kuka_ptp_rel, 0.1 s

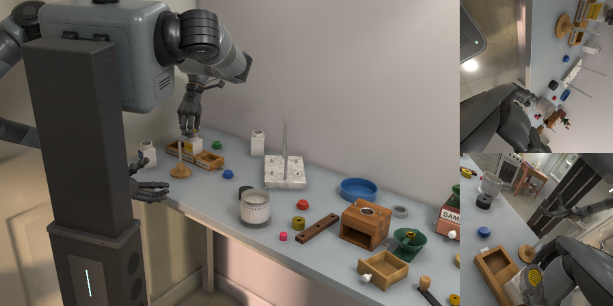R joints 59 14 -66 61 92 -101 -123, 486 -12 115, -1 0 -100, -100 4 1, 43, tips 17 15 123, 26 74 124, 6 75 125, -14 43 56. L joints -57 30 -41 123 95 -31 42, 100 -67 143, 20 -91 35, -35 27 90, 96, tips 17 13 122, 29 -106 123, 6 -107 125, -18 -107 121. Torso joints 866. Base. Camera -967 -681 818, 84 30 -45, 34 -94 0

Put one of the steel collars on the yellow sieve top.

R: PTP_REL {A1 -0.07, A2 -0.25, A3 -0.11, A4 -0.46, A5 -0.14, A6 0.17, A7 -0.27}
R: GRIP(28.2)
